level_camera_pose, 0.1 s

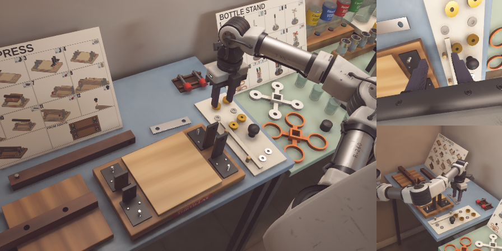R 188 747 776, 4 100 -8, 85 1 52, 43. Base. Camera 1666, 9 74 66, 99 -12 0
R547687444504600492585501552043 B500500500

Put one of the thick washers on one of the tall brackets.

R549698450500600499586500551043
